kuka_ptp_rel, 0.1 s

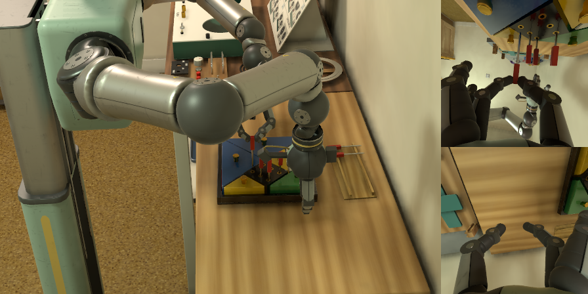R joints 114 53 -116 117 -73 11 64, 472 -254 154, 1 9 -100, 3 100 9, 30, tips 0 -25 145, 23 102 130, 0 23 146, -23 103 129. L joints 61 59 -84 124 -31 20 -35, 378 9 147, -13 -90 -42, 99 -12 -5, 5, tips 0 14 144, 23 -78 145, 0 -9 147, -23 -78 145. Torso joints 773. Camera 306 -1386 1036, 0 84 -55, 100 -3 -4

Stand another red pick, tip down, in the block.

R: GRIP(30.1)
L: PTP_REL {A1 -0.51, A2 0.10, A3 -0.11, A4 -0.04, A5 0.58, A6 -0.15, A7 -0.24}
L: GRIP(0.0)
